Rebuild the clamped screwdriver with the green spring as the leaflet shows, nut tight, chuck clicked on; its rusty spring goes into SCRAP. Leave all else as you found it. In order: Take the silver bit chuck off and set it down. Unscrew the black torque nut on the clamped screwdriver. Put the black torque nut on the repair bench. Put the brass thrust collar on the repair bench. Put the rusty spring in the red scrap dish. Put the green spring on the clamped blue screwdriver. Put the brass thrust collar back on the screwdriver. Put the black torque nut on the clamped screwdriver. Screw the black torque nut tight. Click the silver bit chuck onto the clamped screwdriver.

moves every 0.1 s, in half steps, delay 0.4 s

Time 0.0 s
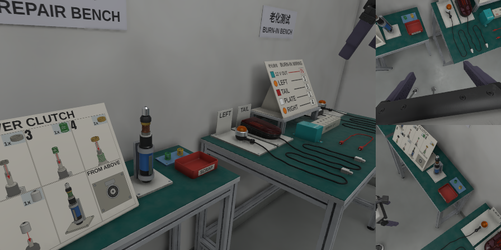C519 R588508390488588546583483553110e656500312

hold
R482506505
R455516515
R426526526500500502500
R408532533502498506500
R400534536503496508500
R398534534503496510460
R396534534503496510460e467490595
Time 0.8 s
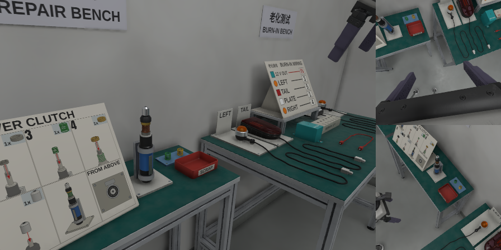C519 R579511393488588546583483553110e654496318

R396534536505496510460e464514615
R397534538505496510464e458518613
R396534536505496512500e450526610
R396532536505496512500e443520598
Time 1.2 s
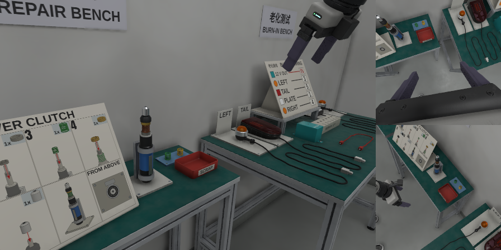C519 R558518400482586547582487555082e647491335

R396532536503496510500
R396534536503496510500
R396532536505496512500e432524581
R396532536505496512500e428544586
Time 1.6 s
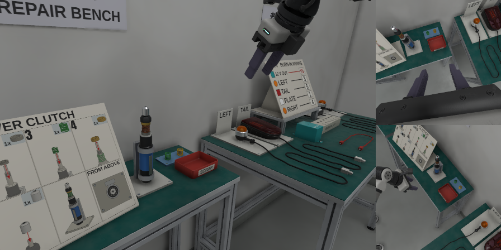C519 R535526408474583549581492557046e637495359

R397534538505496510500e425538576
R397534538505496510500e422520560
R398534536503496508500
R398534536502498506500
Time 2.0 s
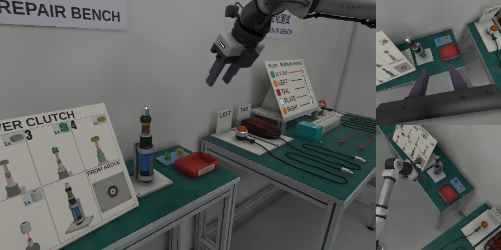C519 R513533416467580550580497560046e622498376

R399534538
R410530533
R428526527
R455516517
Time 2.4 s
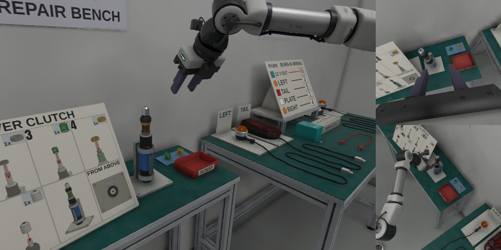C519 R491540423461578550579500562046e604502388

R481506509
hold
hold
R498502500500500500494
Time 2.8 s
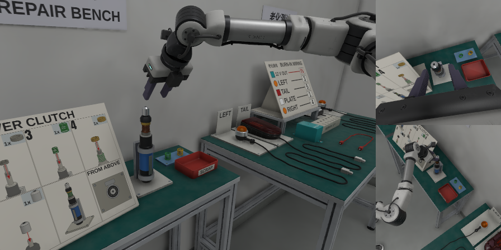C519 R476546429461577550579500562046e589504393

R490516503
R482532507
R481540511
R483540513
R487534511
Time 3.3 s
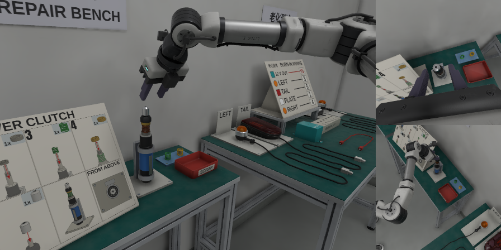C519 R475546429461577550579500561046e587505394

R491526509
R496514506
hold
R500500500
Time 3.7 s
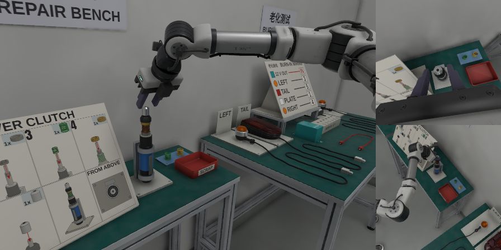C519 R471554432461577550579500561040e584509396

R500500500500500500460
hold
hold
hold
hold
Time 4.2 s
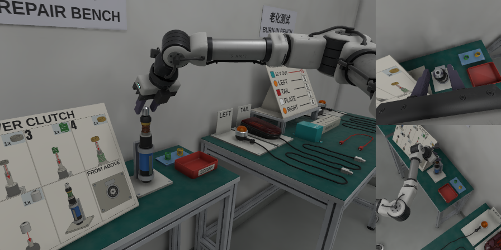C519 R470557433461577550579500561040e583510396

hold
hold
hold
hold
hold
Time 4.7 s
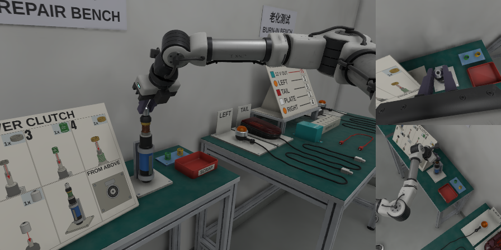C519 R470557433461577550579500561020e583510396

R500480500
R502460500500500502500
R510446499
R522450498
R550468494
R577484490
R597498487500502500500
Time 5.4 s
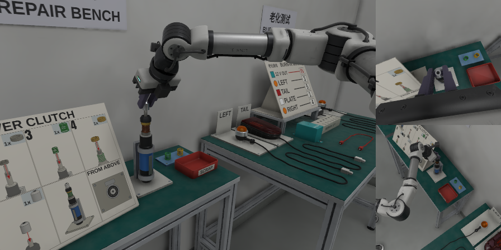C519 R471550433460577550579501561020e584508395

R603506488500506500500
R601524488500510498500
R595544489498510498500
R575570490498510500500
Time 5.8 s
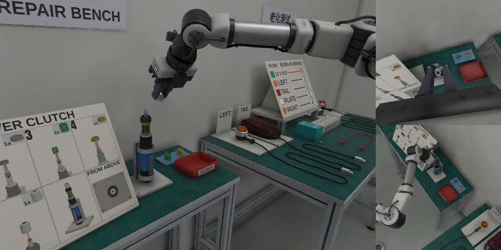C519 R486545431461577551579500561020e599506391

R552590494500512500500
R528602498500512498500
R512606499500510498500
R504608500500510500500e491554513
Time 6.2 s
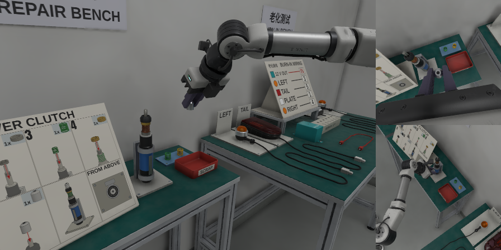C519 R505554429464577553583501555020e616510384

R502608500500510500500
R500608498500506500500
R500606498
R500606500500502500500e492562503
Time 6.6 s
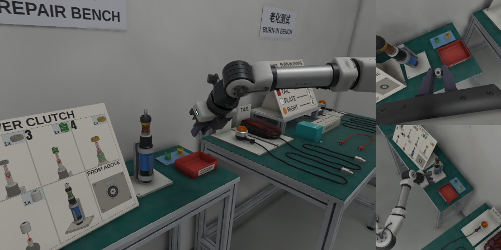C519 R509577429469577556588500548020e617521385

R500600500
R500578498500500500500
R502556498
R502538500
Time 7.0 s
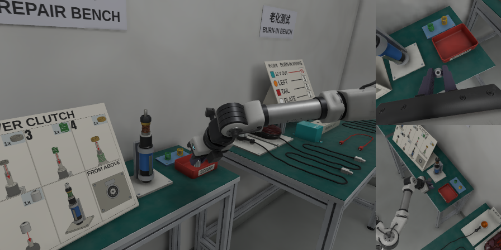C519 R509600429471577557589500545020e614536387

R500526500
R500514500
hold
hold
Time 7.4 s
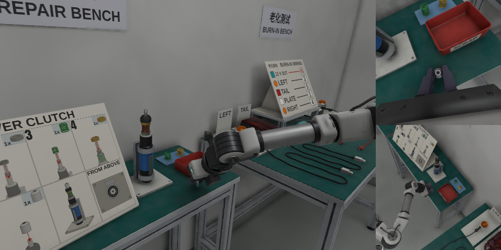C519 R509614429471577557589500545020e613545386

R500510500498500500518
hold
hold
hold
hold
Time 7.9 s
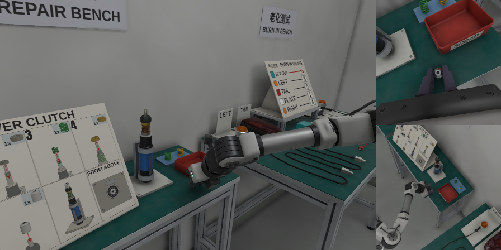C519 R509614429471576558589500545020e613546386

hold
hold
hold
R500470502
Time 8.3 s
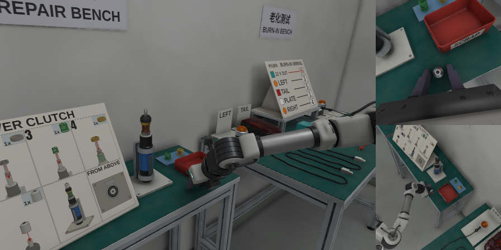C519 R509615428471577557589500545038e613546386

R500434502498502498500e503450508
R500406500487506493500e489422517
R498398498475514488512
R496394498461532485500
R494392494449552484500
R489390489441564488500
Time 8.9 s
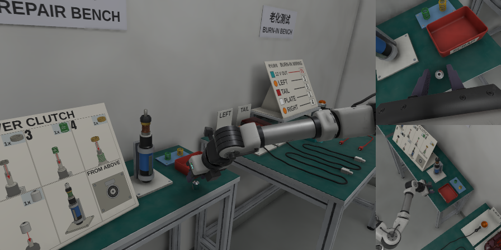C519 R509603429473579555590500543038e613537387

R487388487441570494500
R483386489450572502500
R477386494462572505500
R464392501478572506500
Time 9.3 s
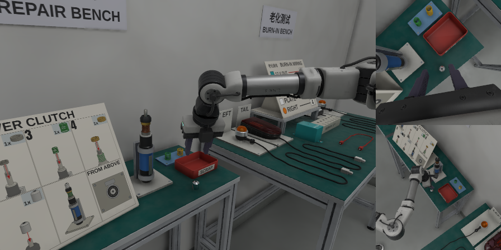C519 R508581427496596529599501511050e600522393

R446404506492572503500
R423428512500572500500
R403454517500570500500
R393482520500564500500
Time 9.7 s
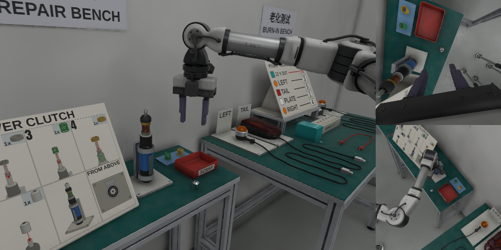C519 R503557426500600501591501459050e588512396

R395500520502556502500
R417524514502538502500
R443544510502520500500
R473562508
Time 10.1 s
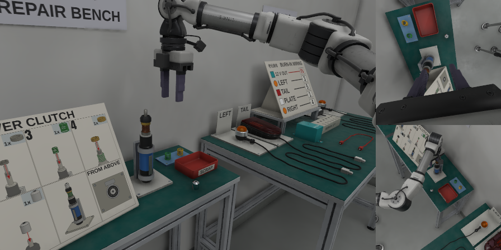C519 R484546429500600499559499419050e566505396

R492568505
R500558500
R500542500500500502460
R500522500500500502460
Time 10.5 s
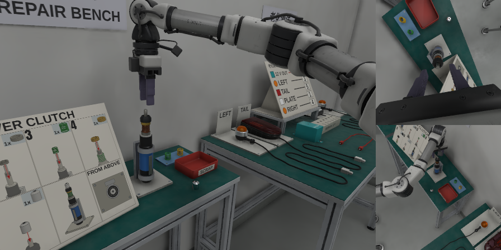C519 R471554431501600500543500410050e553508395

R500508500500500500460
R500500500500500500460
R500498500500500500467
hold
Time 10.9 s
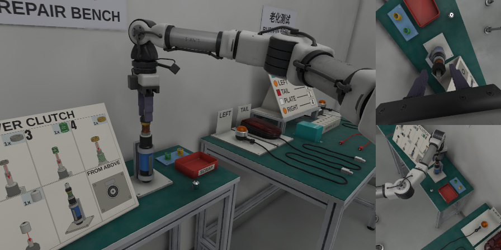C519 R471564431500600500543500410048e554513396

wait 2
R500498500502452500500
R500498500502404500500
R500498498500384500500
R500498498500382500500
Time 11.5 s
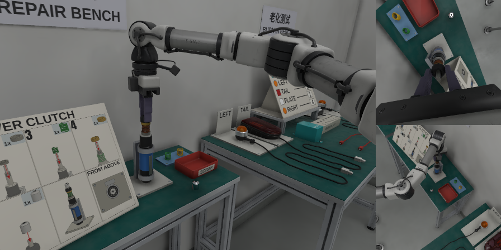C519 R471564431500600500543500410030e554513396

R502498498500382500500
R502498498500384500500
R502498498500384500500
R504498498500382498500
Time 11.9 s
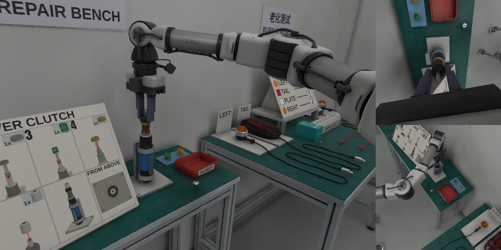C519 R471564431500600500589500455030e554514396

R504498500502382498500
R504498500502384498500
R504498500500384498500
R504498500500382498500
